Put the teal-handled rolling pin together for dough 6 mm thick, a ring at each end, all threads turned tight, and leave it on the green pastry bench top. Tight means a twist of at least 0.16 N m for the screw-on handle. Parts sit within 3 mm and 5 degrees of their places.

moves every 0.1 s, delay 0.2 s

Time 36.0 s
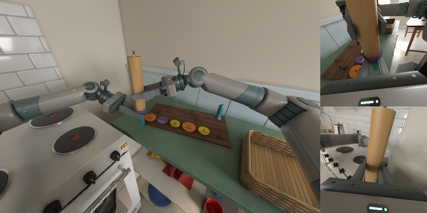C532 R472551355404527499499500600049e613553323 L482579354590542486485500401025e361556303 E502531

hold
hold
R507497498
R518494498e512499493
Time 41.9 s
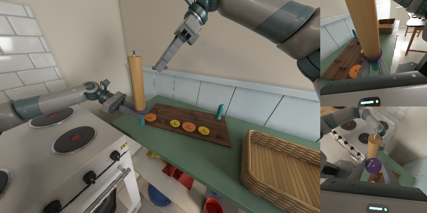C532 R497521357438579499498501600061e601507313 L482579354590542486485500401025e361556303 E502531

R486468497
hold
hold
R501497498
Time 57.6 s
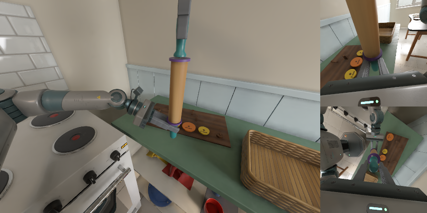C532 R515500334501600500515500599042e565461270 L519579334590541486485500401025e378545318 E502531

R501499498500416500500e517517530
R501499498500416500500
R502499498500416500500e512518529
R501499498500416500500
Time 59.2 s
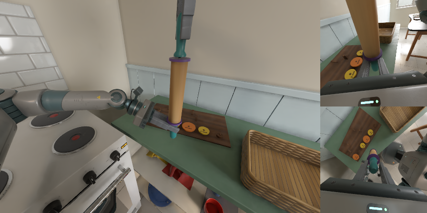C532 R515500334500600499519499402042e576474291 L519579334590542486484500401025e378545318 E502531

R501499499500419500500e498501502
R501499499500420500500e498501502
R500499499500420500500e499501502
R500499498500430500473e499501502
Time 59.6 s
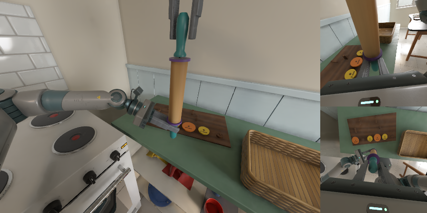C532 R515500334500600500587500450042e576474291 L519579334590542486484500401025e378545318 E502531

R500499498500452500500
hold
hold
R501500498500507501500
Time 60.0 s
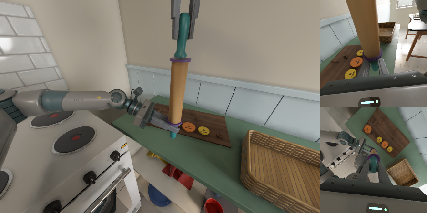C532 R515500334500600500597500523029e576474291 L519579334590542486485500401025e378545318 E502531

R501500498500532501500e498494492
R501499498500554501500
R501499498500569500500e492485479
R501499498500576500500
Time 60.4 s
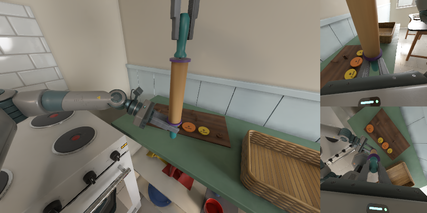C532 R515501334500600500597500522029e576473290 L519579334590542486484500401025e378545318 E502531

R501499499500578500500e488484476
R501500499501579500500
R501499499501579500500e483485475
R501499498500579499500e481486476
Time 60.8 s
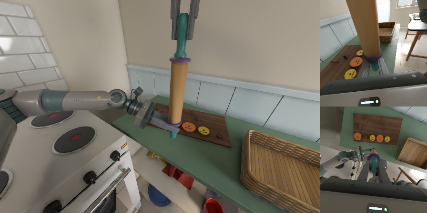C532 R515501334500600499586500449029e574468284 L519579334590542486484500401025e378545318 E502531

R502499498500579499500e478486475
R502499498500578499500
R502499498500575499500e485493487
R502500499500572499500e490498496
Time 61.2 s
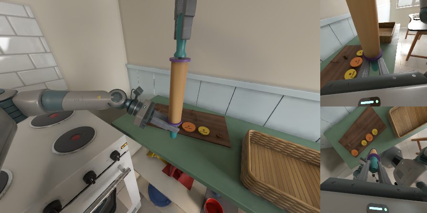C532 R515500334499600500520500402029e570463275 L519579334590542486484500401025e378545318 E502531

R502500499500570499500e495501502
R502500499499569499500e497501503
R501499498500569500500e497501503
R501499498500569500500e497501503
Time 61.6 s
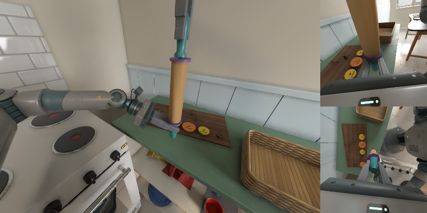C532 R515500334499600500445500417029e567461271 L519579334590542486484500401025e378545318 E502531

R501500498500569500500e498502504
R501499498500569500500e498502504
R501500498499569500500e498501503
R502500498500569500500e498501503
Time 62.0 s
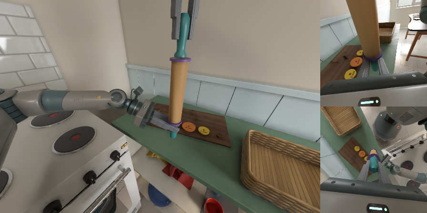C532 R515500334500600500403500475029e566461271 L519579334590542486484500401025e378545318 E502531

R502499498499569500500e498501504
R501499498499569500500e498502505
R501499498499569500500e497501504
R501500498499568500500e497501504
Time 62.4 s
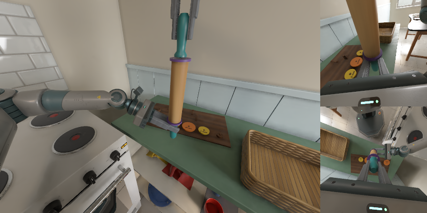C532 R515500334500600500411499546029e566461271 L519579334590542486484500401025e378545318 E502531

R501500498499568500500e498502504
R501500498499569500500e499502505
R501499498499569500500
R501499498499566500500
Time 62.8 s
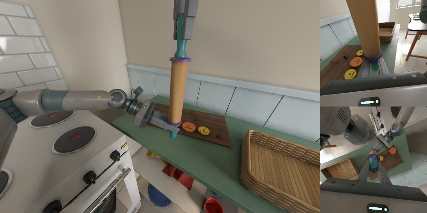C532 R515501334500600500464499593029e566461271 L519579334590542486484500401025e378545318 E502531

R501499498499548500500
R501499498500529500500
hold
R502500498
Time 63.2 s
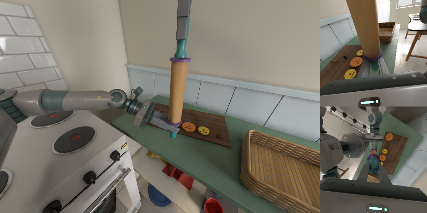C532 R515501334500600500532500595029e564460269 L519579334590542486484500401025e378545318 E502531

hold
hold
R501499498499500500513
hold
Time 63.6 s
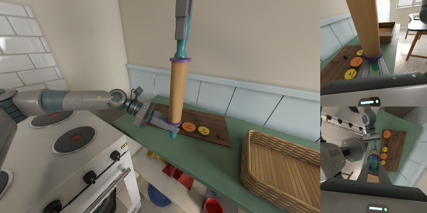C532 R515501334500600501542500591029e564460268 L519579334590542486484500401025e378545318 E502531

hold
hold
R501499498500496500500
R502498498500477500500
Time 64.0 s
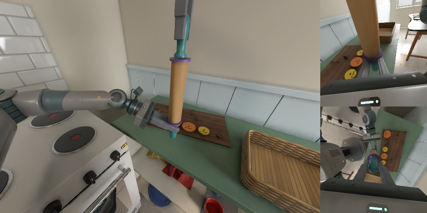C532 R515501334500600500542500591042e564460269 L519579334590542486485500401025e378545318 E502531

R502496498500454500500
R502496499500435500500e518512525
R502497499500426500500e518514527
R502498499500423500500
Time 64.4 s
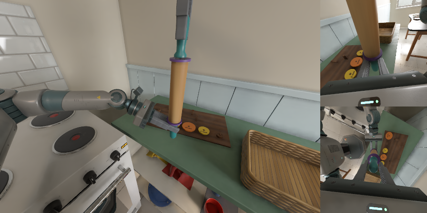C532 R515500334500600500525500597042e566461271 L519579334590542486485500401025e378545318 E502531

R501499498500422500500e516516528
R501499498500421500500
R501499499500421500500e512517527
R501499498500421500500
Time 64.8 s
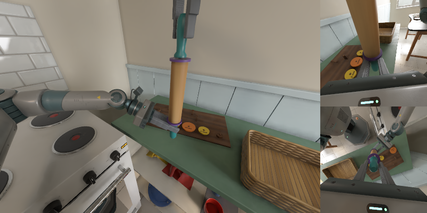C532 R515500334500600500448500585042e571465278 L519579334590542486485500401025e378545318 E502531

R501499498500421500500e507518526
R501499498500421500500e506518525
R501499499500421500500e502513518
R501499499500421500500e500508512
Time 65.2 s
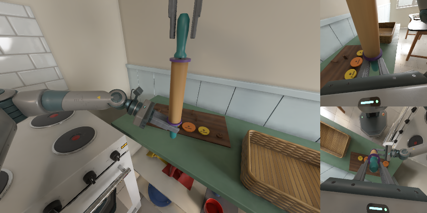C532 R515500334500600500402500518042e575470286 L519579334590542486485500401025e378545318 E502531

R501499498500421500500e499504506
R501499498500421500500e499502503
R501499498500421500500e498501503
R501500498500421500500e498501502
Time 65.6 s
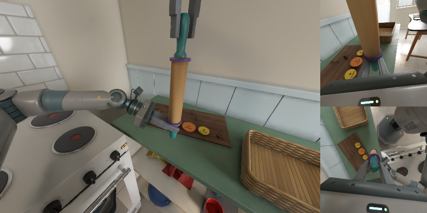C532 R515500334500600500421500439042e576473290 L519579334590542486484500401025e378545318 E502531

R501500498500421500500e498501502
R501500499500421500500e498501502
R501499499500421500500e498501502
R501499498501421500500e499501502
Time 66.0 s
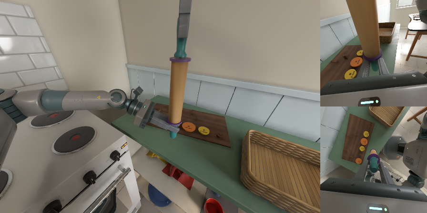C532 R515500334500600500493500400042e576473290 L519579334590542486484500401025e378545318 E502531

R501499498501421500500e499501502
R501499498501421500500e499501502
R501499498500421500500e499501502
R501499498500421500500e498501503
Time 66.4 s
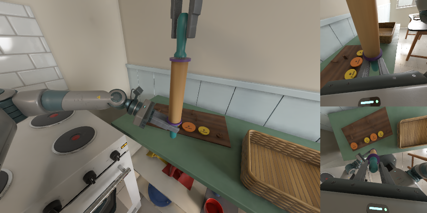C532 R515500334500600500570500428042e576473290 L519579334590542486484500401025e378545318 E502531

R500499499500425500474e498501503
R500499499500444500500
hold
hold
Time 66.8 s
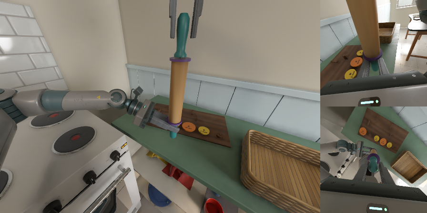C532 R515500334500600500600500503033e576473290 L519579334590542486484500401025e378545318 E502531

R501499498500499500500
R501499498500522500500e498495493
R501499498500546500500
R501499498500565500500e493486480
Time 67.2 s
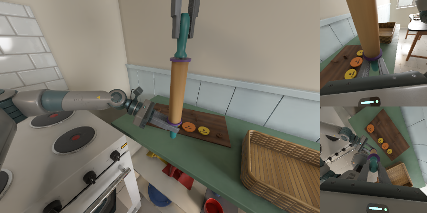C532 R515500334501600500595500530029e576473291 L519579334590541486485500401025e378545318 E502531

R501499498501574500500
R501499498501578500500e488484475
R501499498501579500500e486485475
R501499499500579500500e483485475
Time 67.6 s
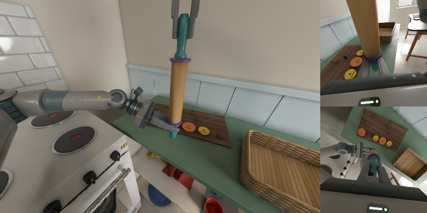C532 R515500334500600499597500476029e575470285 L519579334590542486484500401025e378545318 E502531

R502499499500579499500
R502499499500580499500e479486477
R502499499500579499500
R502499498500576499500e484492485
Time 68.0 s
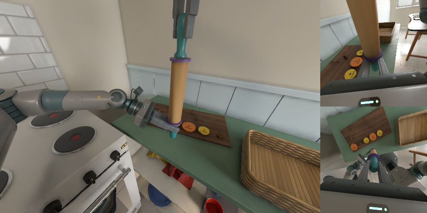C532 R515500334499600500547500412029e571465277 L519579334590542486484500401025e378545318 E502531

R501499498500572499500e490497494
R502499498500569499500e495500500
R502500499500567499500e496501502
R501500499500566499500e497501502
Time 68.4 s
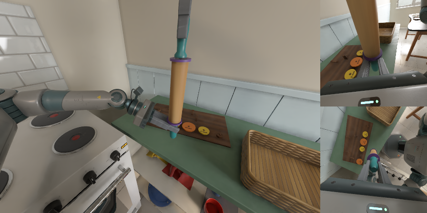C532 R515500334499600500467500405029e567461271 L519579334590542486484500401025e379545318 E502531

R501499498500566499500e498501503
R501499498500566499500e498501503
R501499498500567500500e497501502
R502500498500567500500e498502503
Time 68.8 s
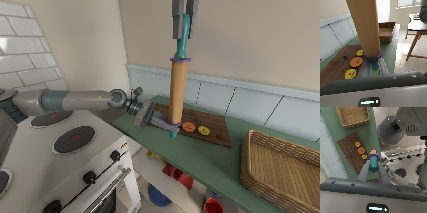C532 R515500334500600500414500450029e566461271 L519579334590542486484500401025e378545318 E502531

R502499498500567499500e498502503
R501499498500566499500e497501503
R501499499500566499500e497501503
R501500499500566499500e497501504
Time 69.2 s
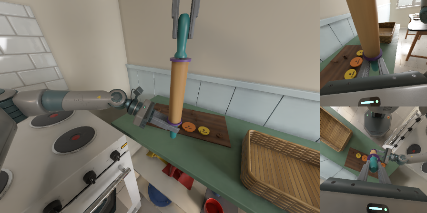C532 R515500334499600500402499518029e566461271 L519579334590542486484500401025e378545318 E502531

R502500498500566499500e497502504
R502499498500566499500e497501503
R502499498500566500500e497501502
R502499498500567500500e498501504
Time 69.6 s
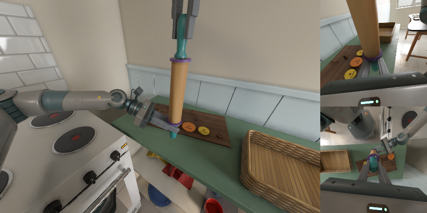C532 R515500334500600500436500577029e566461271 L519579334590541486484500401025e378545318 E502531

R501500498500567500500
R501500498500565500500
R501499498500550500500
R501499498500531499500
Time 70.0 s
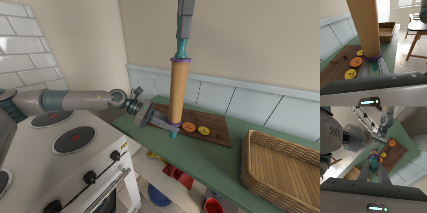C532 R515500334500600500502500600029e566461271 L519579334590542486484500401025e378545318 E502531

hold
hold
hold
hold
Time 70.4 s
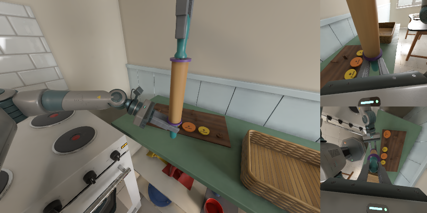C532 R515500334500600500543500590029e564460268 L519579334590542486484500401025e378545318 E502531

R502499498500500500513
hold
hold
hold
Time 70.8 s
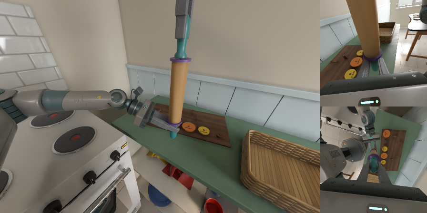C532 R515500334500600500545500589037e563460268 L519579334590542486484500401025e378545318 E502531

R501499499500499500500
R501499498500481500500
R501499498500458500500e511507516
R502499498500438500500
R502500499500427500500e519513525
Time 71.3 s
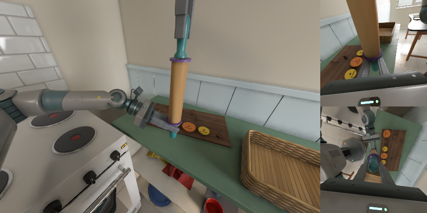C532 R515500334500600500542500591042e564460269 L519579334590542486484500401025e378545318 E502531

R502499499500423500500
R501499499500422500500e517515528
R501499498500421500500
R501499498500421500500e513517528
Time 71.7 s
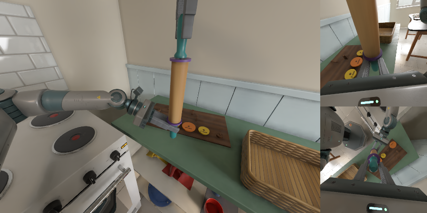C532 R515500334500600500473500596042e570463275 L519579334590542486485500401025e378545318 E502531

R501499498500421500500
R501499499500421500500e509518527
R501499499500421500500
R501500499500420500500e505517524
